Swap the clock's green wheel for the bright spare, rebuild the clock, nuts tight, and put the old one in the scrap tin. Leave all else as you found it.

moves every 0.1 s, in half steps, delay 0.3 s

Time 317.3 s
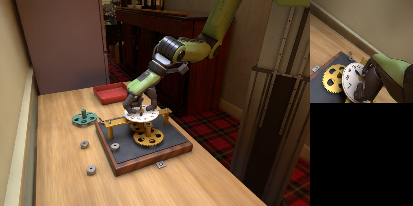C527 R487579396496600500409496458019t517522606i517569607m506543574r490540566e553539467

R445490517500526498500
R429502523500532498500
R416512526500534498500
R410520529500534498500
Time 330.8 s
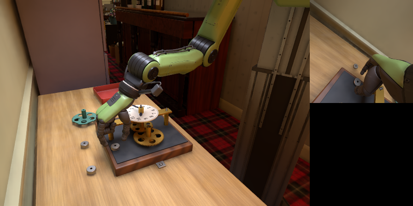C527 R470587370501600500412501453024t515520624i515574625m506543574r490540566e541538436

R498520504
R499524504500498500500
R500520500
R500514500
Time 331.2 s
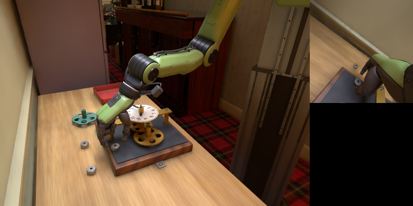C527 R470588371501600500412501453024t515519624i515574625m506543574r490540566e541538436

hold
R500500500
hold
hold
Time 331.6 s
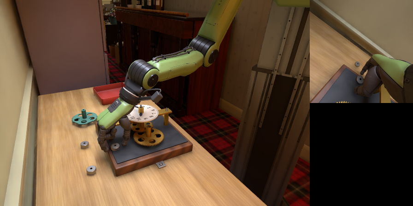C527 R470592371500600500412500452024t515519624i515574625m506543574r490540566e542538436

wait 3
Rt500505500i499496500
hold
Ri500496500
Rt500504500i500495500
Rt500503500
Rt500503500i500496500
Rt500503500i500495500
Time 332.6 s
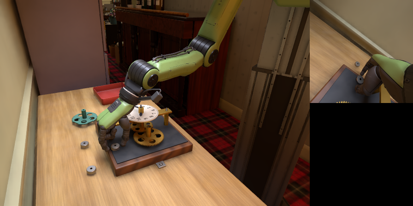C527 R470592371500600500412500452018t515524624i515571625m506543574r490540566e542538436

Rt500504500
Ri500495500
Rt500502499i500497499
Rt500507498i501492498m500500498r500500498
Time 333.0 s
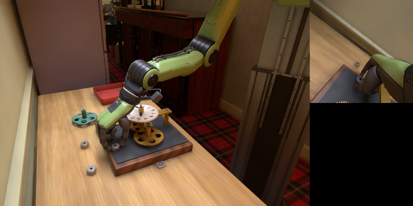C527 R470592371500600500412500452013t515527624i515566625m506543574r490540566e542538436

Rt501512497i502488496m500500497r500500497
Rt501514496i502487496
R502498498t501514496i502487496m500500497r500500497
R502492498t501514496i502487496m500500497r500500497
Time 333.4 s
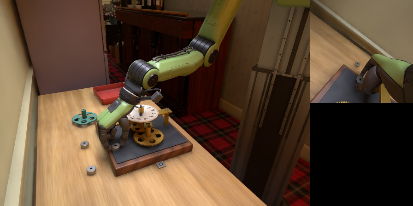C527 R470592371500600500412500452011t515528624i515564625m506543574r490540566e542538436

R500478500m500500497
R500464500500502500500m500500497r500500497
R500454500500504500500
R500450500m500500497r500501497
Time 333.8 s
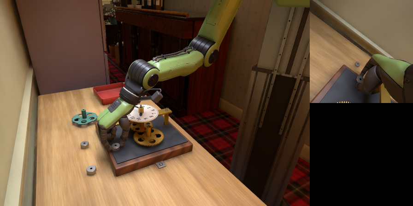C527 R470592371500600500412500452009t515529624i515563625m507544570r490540562e542538436

R500446500500504500500
R502446502500504500500m500500497r500501498
R505446507500504500500
R515452522500506500500
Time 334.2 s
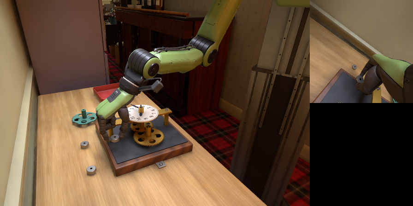C527 R470583371500600500411500454009t515529624i515563625m507544567r490541559e541538437

R531460542500510500500m500501498r500501499
R545466560500512500500
R553468571500514500500
R555474572500514498500
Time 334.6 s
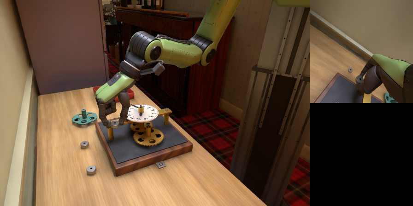C527 R471572373500600500410500457009t515529624i515563625m507544564r490542557e540538439

R550486565500512498500
R540498551502508498500
R528508536
R515508522500502500500
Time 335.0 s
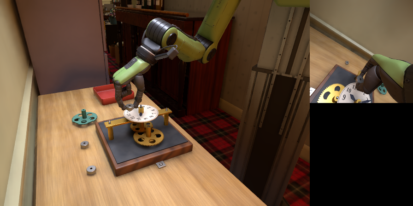C527 R481566386500600499406500466010t515529624i515563625m507545563r490542556e545539454

R507506509
hold
hold
hold
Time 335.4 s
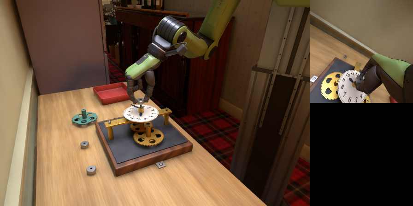C527 R488566395500600500405500470010t515529624i515563625m507545562r490542556e548538463

R500502500500502498500
R498506502
R498508500498502500500
R500508500
R500510500500498500500
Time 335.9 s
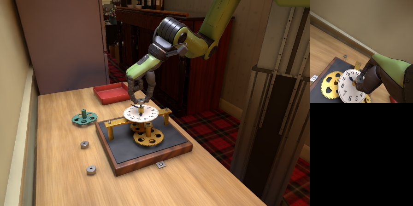C527 R488567395501600500405501470010t515529624i515563625m507545562r490542556e549538464

R500510500
hold
hold
hold
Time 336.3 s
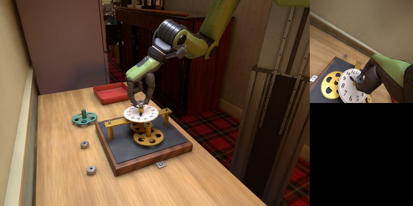C527 R488568395501600499404501471010t515529624i515563625m507545562r490542556e549538464

R502500498t500507498i501493498
R502500496500498502500t499500500i500499500
Rt500498500i500501500
R502500498500498500500t500497500i500503500
Rt501496500i500504500
